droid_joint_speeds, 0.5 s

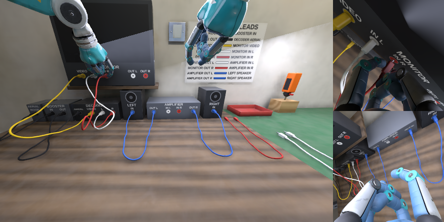R joints 102 55 -78 120 -111 68 72, 485 -78 1083, 60 26 -76, -69 -31 -65, 0, tips 0 18 96, 15 0 123, 0 -16 68, -15 0 123. L joints 101 57 -95 85 -106 57 64, 660 262 1040, 62 6 -78, 78 7 62, 0, tips 0 -18 96, 15 0 123, 0 16 68, -15 0 123. Torso joints 427. Base. Head 0 20. Camera 170 0 1060, 94 0 -35, 0 -100 0

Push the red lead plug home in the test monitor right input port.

[0.00, 0.00, 0.00, 0.00, 0.00, 0.00, 0.00, 1.00, 0.000, 0.000, 0.000, 0.000, 0.000, 0.000, 0.000, 0.000, 0.000, 0.000, 0.000, 0.000, 0.02, 0.14, -0.07, 0.28, -0.13, -0.10, 0.12, 1.00, 0.000, 0.000, 0.000, 0.000, 0.000, 0.000, 0.000, 0.000, 0.000, 0.000, 0.000, 0.000, -0.001, 0.000, 0.000, 0.000, 0.00, 0.00]
